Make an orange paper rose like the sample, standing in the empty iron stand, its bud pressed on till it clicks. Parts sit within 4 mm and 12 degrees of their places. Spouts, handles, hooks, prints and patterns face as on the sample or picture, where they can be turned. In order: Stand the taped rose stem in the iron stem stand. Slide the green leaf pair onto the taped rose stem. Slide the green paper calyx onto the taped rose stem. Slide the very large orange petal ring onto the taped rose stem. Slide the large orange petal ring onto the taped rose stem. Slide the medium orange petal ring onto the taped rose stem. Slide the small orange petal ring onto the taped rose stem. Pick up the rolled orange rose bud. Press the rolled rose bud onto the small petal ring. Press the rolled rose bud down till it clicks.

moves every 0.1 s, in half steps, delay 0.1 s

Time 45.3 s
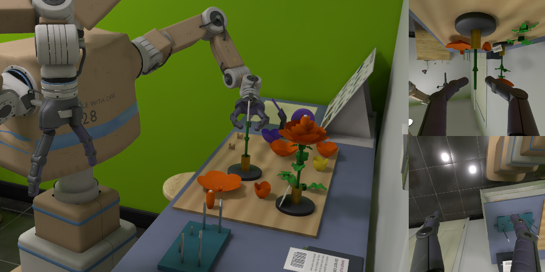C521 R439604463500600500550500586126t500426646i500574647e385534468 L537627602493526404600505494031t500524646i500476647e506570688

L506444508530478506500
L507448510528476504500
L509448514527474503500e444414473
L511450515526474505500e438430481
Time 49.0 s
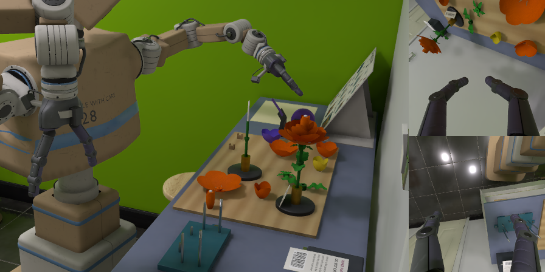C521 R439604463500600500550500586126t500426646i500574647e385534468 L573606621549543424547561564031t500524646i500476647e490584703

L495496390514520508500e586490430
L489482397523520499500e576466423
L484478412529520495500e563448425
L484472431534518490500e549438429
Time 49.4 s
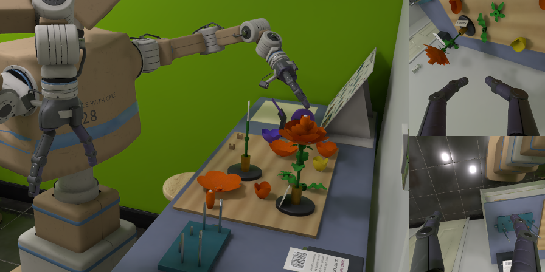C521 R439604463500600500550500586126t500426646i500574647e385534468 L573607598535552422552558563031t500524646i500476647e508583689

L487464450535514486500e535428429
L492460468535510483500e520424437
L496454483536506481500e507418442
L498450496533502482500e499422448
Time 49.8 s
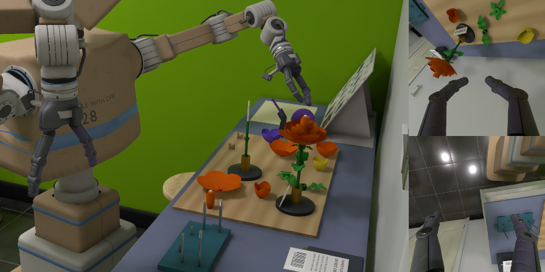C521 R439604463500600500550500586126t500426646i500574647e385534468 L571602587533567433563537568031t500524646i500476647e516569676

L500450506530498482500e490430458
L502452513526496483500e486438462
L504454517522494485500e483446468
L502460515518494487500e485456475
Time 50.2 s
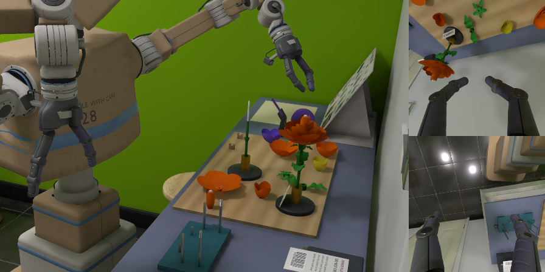C521 R439604462500600500550500586126t500426646i500574647e385534468 L572592588542575449566514574031t500524646i500476647e514554667

L501470514514496488500e488468481
L499480510510498493500e491480486
L499488507
hold
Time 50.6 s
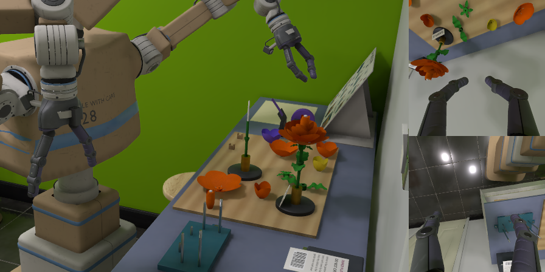C521 R439604462500600500550500586126t500426646i500574647e385534468 L573586591549576458565500576031t500524646i500476647e511547664

hold
hold
L496520496501498501500
L491546492503498503500
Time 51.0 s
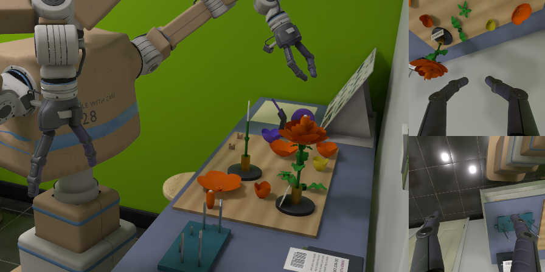C521 R439604462500600500550500586126t500426646i500574647e385534468 L573586591549577459565500576031t500524646i500476647e511547664

L488576489505498507500
L488596486507498510500
L491606481509498511500
L492606473510500512500e528526463
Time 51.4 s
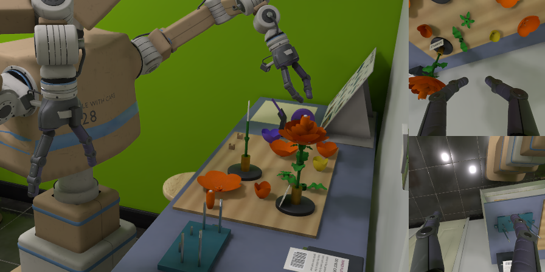C521 R439604462500600500550500586126t500426646i500574647e385534468 L571603589546581463563500577031t500524646i500476647e514552663

L494606462509498514500e529522442
L498596449509498514500
L503590438510498512500
L506586432510498512500
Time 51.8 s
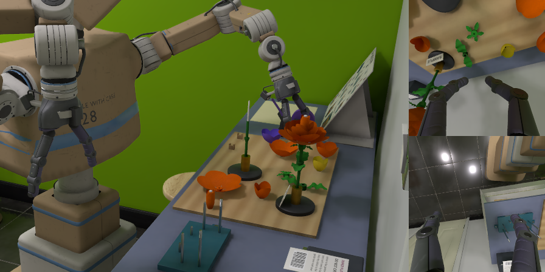C521 R439604462500600500550500586126t500426646i500574647e385534468 L571625580538587469562500578031t500524646i500476647e520557652

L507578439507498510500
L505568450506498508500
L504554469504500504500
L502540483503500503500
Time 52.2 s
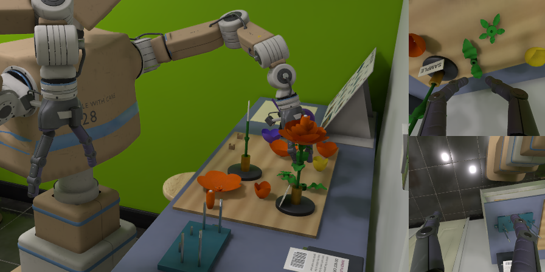C521 R439604462500600500550500586126t500426646i500574647e385534468 L572641568531592475561500579031t500524646i500476647e524564634

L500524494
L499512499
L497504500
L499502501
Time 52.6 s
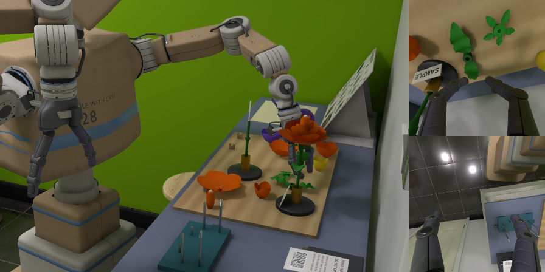C521 R439604462500600500550500586126t500426646i500574647e385534468 L573646566531592476561500579031t500524646i500476647e525568629

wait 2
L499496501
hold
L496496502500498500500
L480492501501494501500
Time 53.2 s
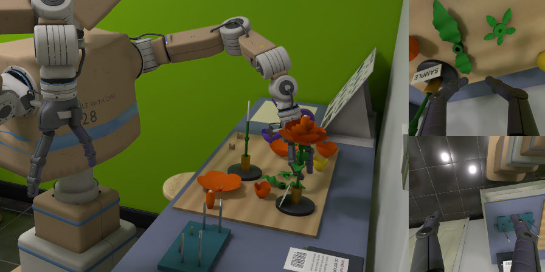C521 R439604462500600500550500586126t500426646i500574647e385534468 L573647566531592476561500579031t500524646i500476647e525568629

L463488499502486504500
L452486494502476504500
L450488492503468506500
L452482499505464507500e487482467
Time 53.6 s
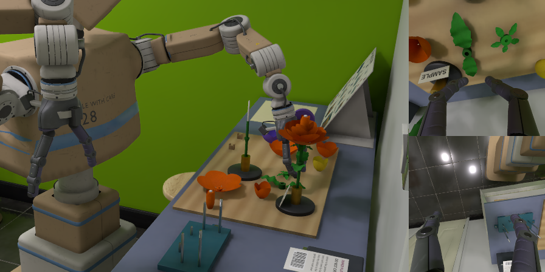C521 R439604462500600500550500586126t500426646i500574647e385534468 L567645566531593480553501585031t500524646i500476647e524567628

L458478510503464508500
L472494512503472506500
L485516511503482503500
L493522507501490501500
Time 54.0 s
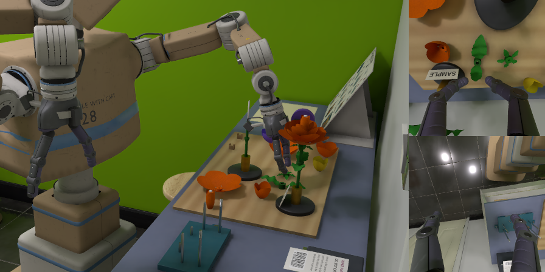C521 R439604462500600500550500586126t500426646i500574647e385534468 L559643566531595489532501595031t500524646i500476647e523564624

L496514504501494501500
L497504503
L497502503500498500500
hold
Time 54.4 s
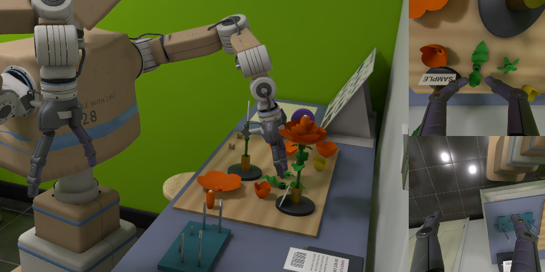C521 R439604462500600500550500586126t500426646i500574647e385534468 L558646567530595492527500596031t500524646i500476647e523565622

hold
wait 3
L499498504
hold
hold
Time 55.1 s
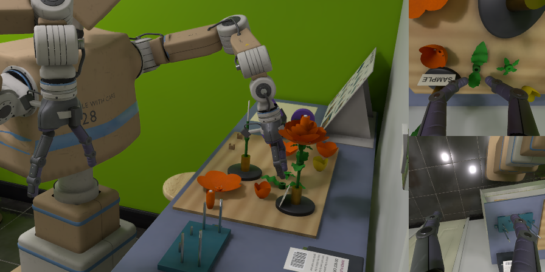C521 R439604462500600500550500586126t500426646i500574647e385534468 L558647567530595492526500597031t500524646i500476647e523566622

hold
L499510501
L499524501499502501500
L497532503
L499532504
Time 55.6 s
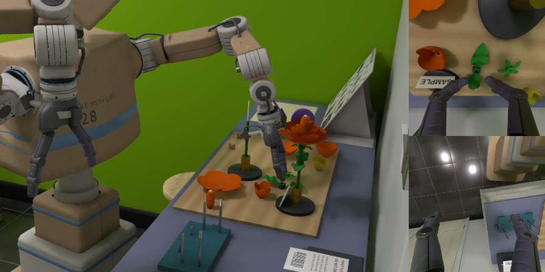C521 R439604462500600500550500586126t500426646i500574647e385534468 L558649567530595492527500596031t500524646i500476647e524567622

L497524503
L499514501
L499508501
hold
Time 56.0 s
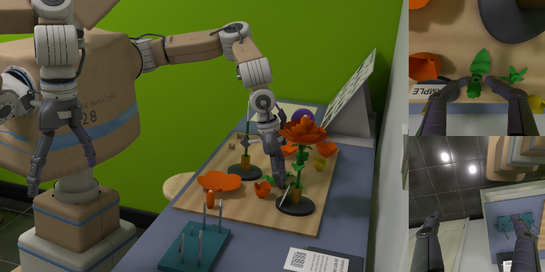C521 R439604462500600500550500586126t500426646i500574647e385534468 L558655567530595491527500596031t500524646i500476647e524571622

hold
L497498503
hold
hold
hold
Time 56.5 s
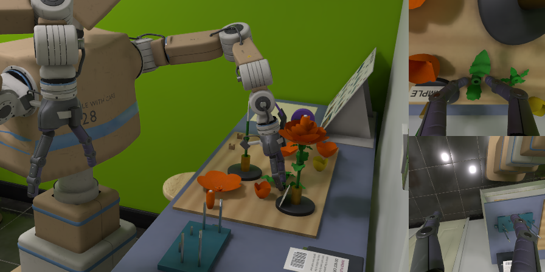C521 R439604462500600500550500586126t500426646i500574647e385534468 L558656567530595491527500596031t500524646i500476647e525571622

Lt500495500i500505500
hold
Lt500495500i500505500
Lt500495500i500505500
Lt500495500i500505500
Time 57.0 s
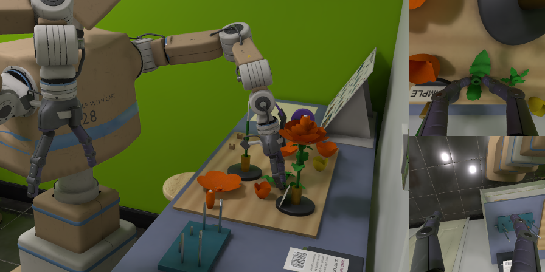C521 R439604462500600500550500586126t500426646i500574647e385534468 L558656567530595491527500596021t500518646i500481647e525571622

Lt500495500i500505500
Lt500499500i500501500
Lt500497499i500506498
Lt500494497i500511496
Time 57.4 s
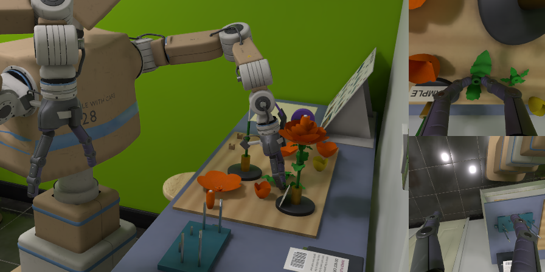C521 R439604462500600500550500586126t500426646i500574647e385534468 L558656567530595491527500596016t500515647i500483647e525571622

Li500510496
Lt500492497i500510496
hold
L499490501
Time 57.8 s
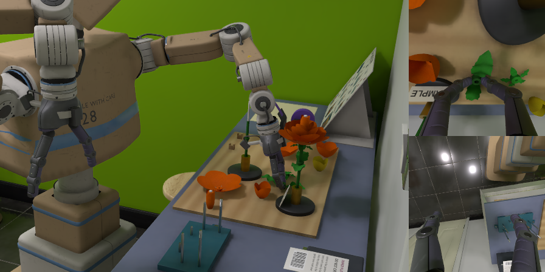C521 R439604462500600500550500586126t500426646i500574647e385534468 L558656567530595491527500596013t500515646i500485646e525571622

L494478500
L486460498500506500500
L474446495500516500500
L466438496500526500500e491458516
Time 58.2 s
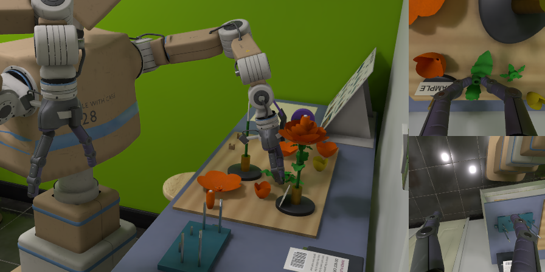C521 R439604462500600500550500586126t500426646i500574647e385534468 L556650567530595490530500595013t500514646i500485646e524569623

L457436493500534500500
L456436492500538500500
L459440492500538500500e484456518
L459440492500540500500e479452516
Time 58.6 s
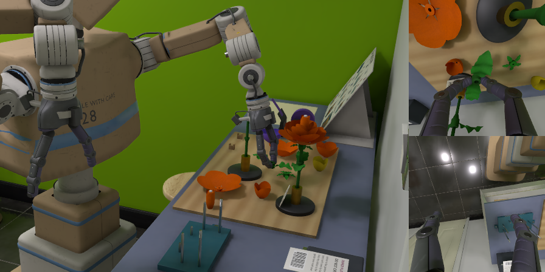C521 R439604462500600500550500586126t500426646i500574647e385534468 L548638565527595483552500585013t500514646i500485646e522560627

L462440495500540500500e482460516
L466440496500538500500e485468516
L472438496499538501500
L476436497500538503500
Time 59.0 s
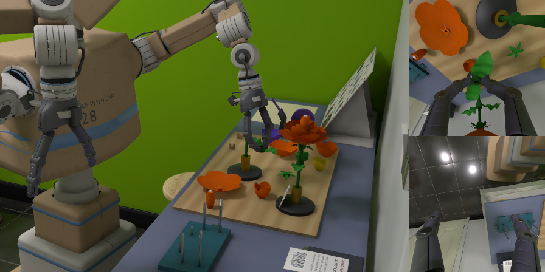C521 R439604462500600500550500586126t500426646i500574647e385534468 L540626563522595476574500567013t500514646i500485646e518551632

L482434499501538501500
L487434505500538500500
L495434512500540500500
L502434521500540500500
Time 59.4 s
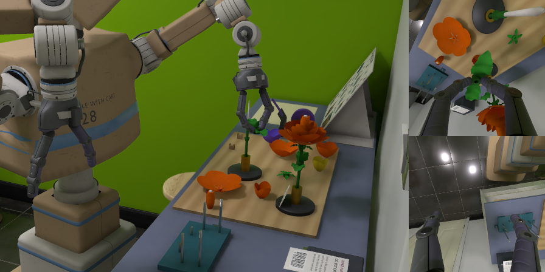C521 R439604462500600500550500586126t500426646i500574647e385534468 L537612562514595471589500545013t500514646i500485646e515546635

L508436532500540500500
L510448545500538500500
L510460558500538500500
L509470568500538500500
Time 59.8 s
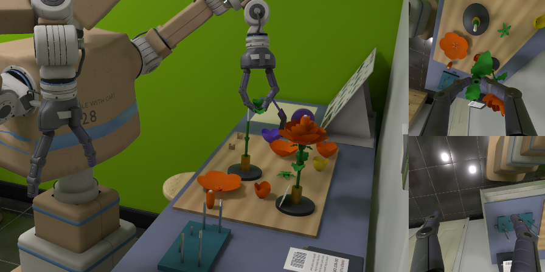C521 R439604462500600500550500586126t500426646i500574647e385534468 L538601569505595469598500518013t500514646i500485646e512541640

L506480573500536500500e488490543
L500490565500530500500
L494496548500522500500
L491498533501514499500
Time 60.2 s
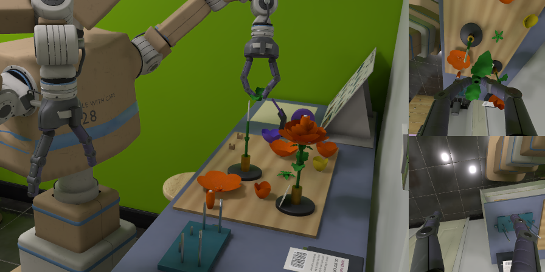C521 R439604462500600500550500586126t500426646i500574647e385534468 L539598583498595468600500495013t500514646i500485646e509539650

L494498521501508499500
L495498512
L497498506501502501500
L497498503
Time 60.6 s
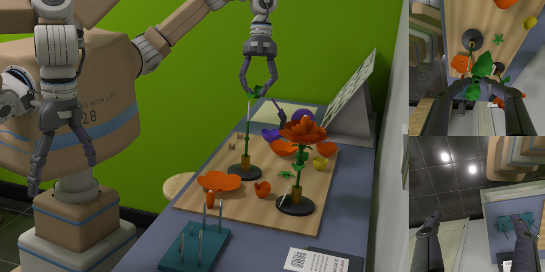C521 R439604462500600500550500586126t500426646i500574647e385534468 L538598587497595468599500489013t500514646i500485646e508540654

hold
hold
hold
L490500507500496500500
L484502512501492499500
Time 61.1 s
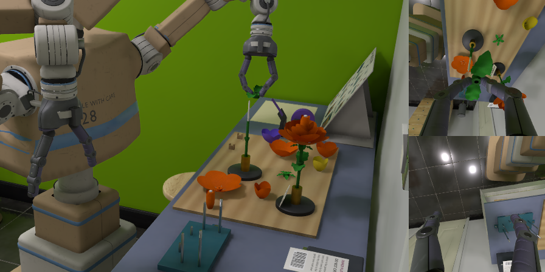C521 R439604462500600500550500586126t500426646i500574647e385534468 L538598587496595469599500489013t500514646i500485646e508539654

L478504515501492499500
L479506514501492499500
L486510509
L493514505
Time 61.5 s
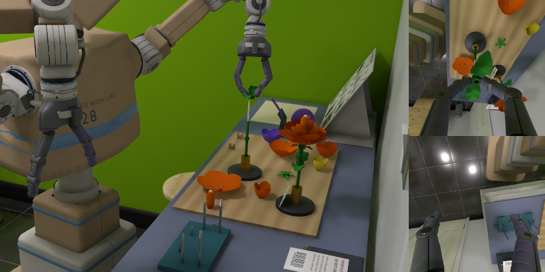C521 R439604462500600500550500586126t500426646i500574647e385534468 L535599589499595469600500494013t500514646i500485646e508541658

L497516500
L499520501
L499534501
L497546500
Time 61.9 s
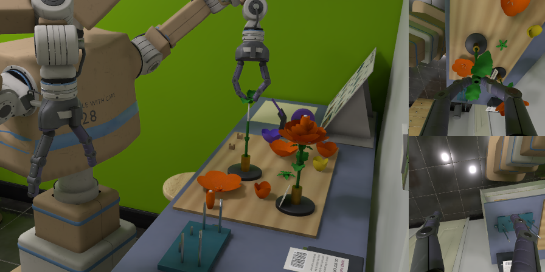C521 R439604462500600500550500586126t500426646i500574647e385534468 L534603589499595470600500495013t500514646i500485646e509543659

L497552500
L499554501
L499554501
L499556499e514522502
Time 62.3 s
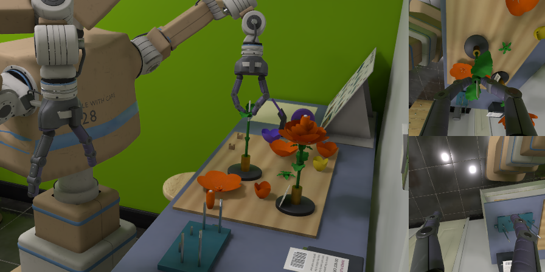C521 R439604462500600500550500586126t500426646i500574647e385534468 L534613589499595470600500495013t500514646i500485646e513548661

L499554499
L497550500
L499536501
L499518501
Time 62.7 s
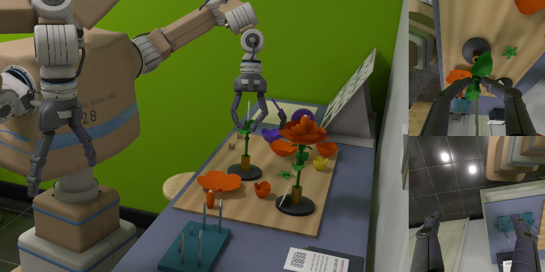C521 R439604462500600500550500586126t500426646i500574647e385534468 L534625589499595470600500495013t500514646i500485646e516553662

hold
hold
hold
Lt500495498i500508497
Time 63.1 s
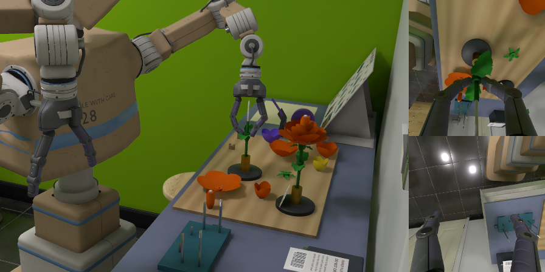C521 R439604462500600500550500586126t500426646i500574647e385534468 L534628589499595469600500495013t500514646i500485646e516555662

Lt500498499i500503499
Lt500501500i500499500
Lt500503500i500497500
Lt500505500i500495500
Lt500513500i500488500
Lt500510500i500491500
hold
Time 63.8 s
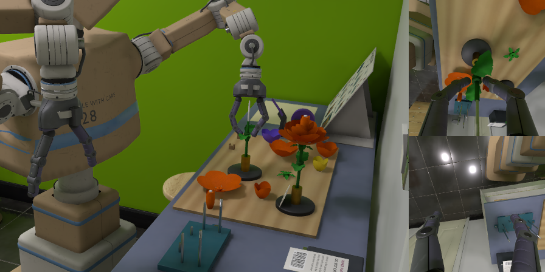C521 R439604462500600500550500586126t500426646i500574647e385534468 L534628589499595469600500495026t500521646i500479647e516555662

hold
hold
hold
L499496501
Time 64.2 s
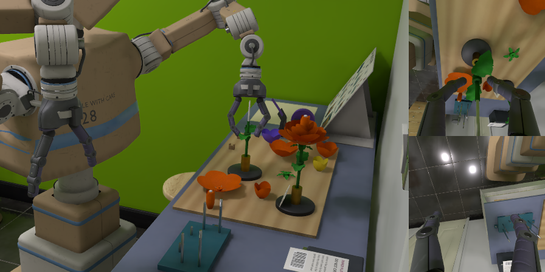C521 R439604462500600500550500586126t500426646i500574647e385534468 L534628589499595470600500495038t500527646i500473647e516555662

hold
L499490501
L499482504
L499472507
L498466509
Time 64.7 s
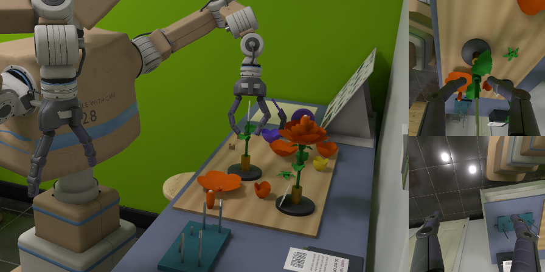C521 R439604462500600500550500586126t500426646i500574647e385534468 L535626589499595470600500495038t500527646i500473647e516554662

L498464509
L498468509
L497476506
L499484504
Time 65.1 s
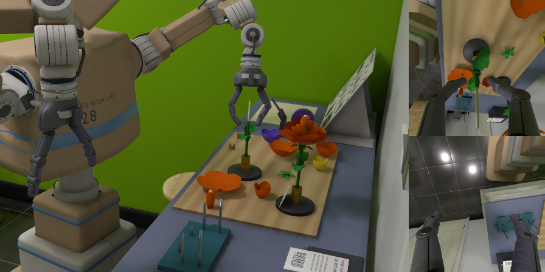C521 R439604462500600500550500586126t500426646i500574647e385534468 L534620591499595469600500495038t500527646i500473647e514552663

hold
L499494501
hold
hold
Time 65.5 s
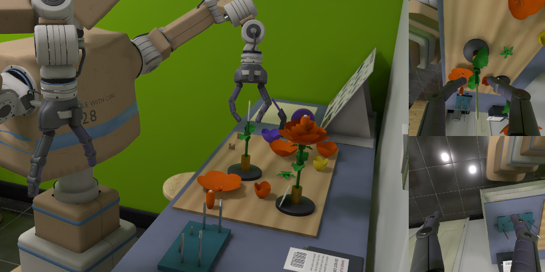C521 R439604462500600500550500586126t500426646i500574647e385534468 L535618591499595469600500495038t500527646i500473647e514551664

hold
Lt500502501i500498501
Lt500514504i500487503
Lt500530504i500470504
Lt500537500i500461500
Lt500531497i500466497
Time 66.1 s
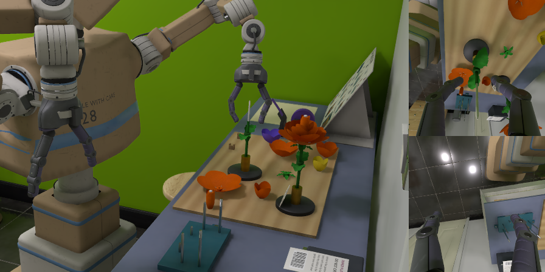C521 R439604462500600500550500586126t500426646i500574647e385534468 L535618591499595469600500495065t500542650i500460650e514551664

Lt500518496
Lt500510497
hold
Lt500502499
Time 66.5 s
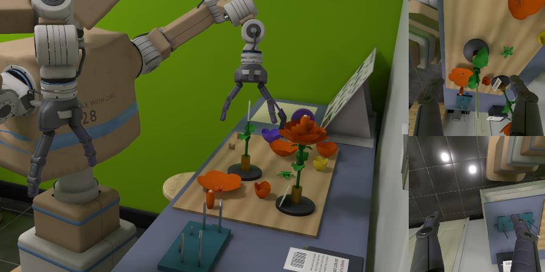C521 R439604462500600500550500586126t500426646i500574647e385534468 L535618591499595470600500495126t500573647i500427647e514551664

hold
L503500511501504499500t500487500i500511499
L514502529503510497500t500487500
L522508542505518491500t500488500i500510499
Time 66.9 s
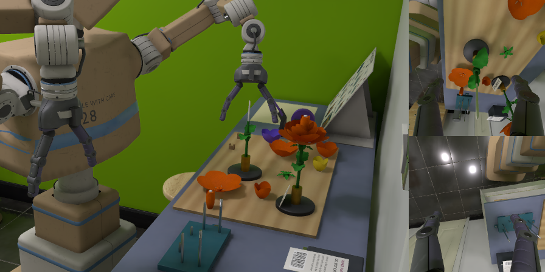C521 R439604462500600500550500586126t500426646i500574647e385534468 L535618592499595470600499494126t500572646i500429648e514551664

L526518546507528487500t500492500i500510500
L527526541509534484500t500494500i500512500e497500503
L528530537512534484500t500495500i500512500
L530530530512534484500t500495500i500511500
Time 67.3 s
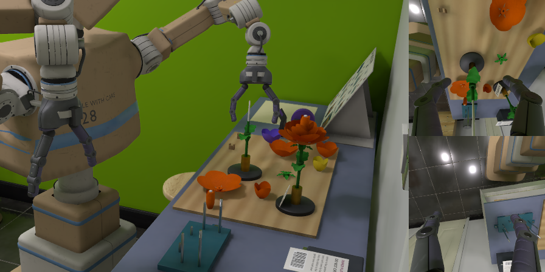C521 R439604463500600500550500586126t500426646i500574647e385534468 L540622600501597474597493476096t500557646i500444647e513552667

L531530523511536485500t500494500i500512495
L532532513512536487500t500493500i500512491
L534532501512536487500t500492500i500512486
L532530492512534487500t500492496i500504493e521510459
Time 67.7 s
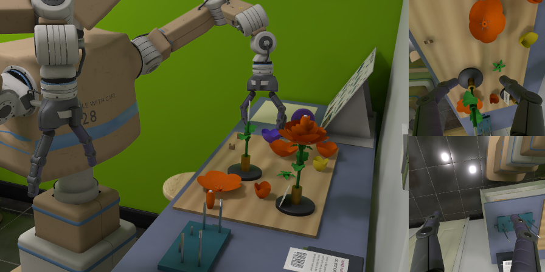C521 R439604463500600500550500586126t500426646i500574647e385534468 L547629605505598481587486452074t500550646i500460643e514553664

L533528484512536487500t500492494i500503494e524514454
L529526478514536488500t500492490e519508447
L529526472514536488500
L525524466514536488500t500496494e517512437
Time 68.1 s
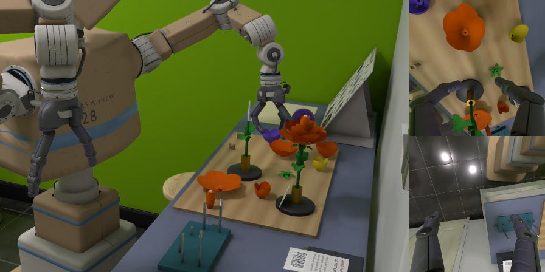C521 R439604462500600500550500586126t500426646i500574647e385534468 L554636603509599489570486430056t500540640i500467633e518554655

L525522464512534490500t500497496e516514436
L524522462514536491500t500497496e513514430
L525524461514536491500t500497501i500505498e508514429
L522528461515536492500t500501502i500500499e508526429
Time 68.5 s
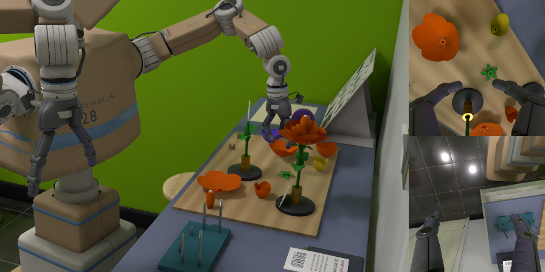C521 R439604462500600500550500586126t500426646i500574647e385534468 L560641596514599496549490414051t500535633i500467632e521556642

L520532461515534492500t500499500i500501500
L516534468514530494500t500500497i500498501
L509534478510522495500t500499497
L504528490506514497500e506528476
